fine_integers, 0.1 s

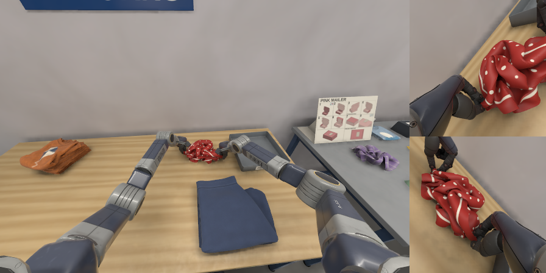R 677 -111 836, 4 1 -100, 94 34 4, 0, tips 15 35 125, 24 50 126, 6 49 126, -10 40 66, -21 39 59. L 723 134 837, 4 -1 -100, -95 31 -4, 0, tips 15 -35 126, 24 -48 125, 7 -51 126, -10 -40 66, -22 -39 60. Base. Head 0 40. Camera 118 -1 1465, 76 0 -65, 0 -100 0
67703,-11140,83607,17844,25546,525,0,1517,3489,12516,2426,4955,12551,610,4940,12616,-979,4018,6640,-2104,3903,5932,72280,13414,83656,-18241,25243,-552,0,1514,-3460,12554,2388,-4816,12503,680,-5051,12572,-953,-4045,6631,-2162,-3871,5994,0,0,0,-13,7006

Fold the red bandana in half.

67699,-11153,83290,17854,25554,502,32,1517,4289,12416,2409,4640,12499,601,4589,12569,-1014,4025,6679,-2071,3905,5921,72225,13489,83188,-18241,25271,-489,42,1914,-7160,10754,1788,-3116,11703,480,-3451,11571,-952,-4045,6331,-2062,-3971,5794,-3,-1,2,-13,7010
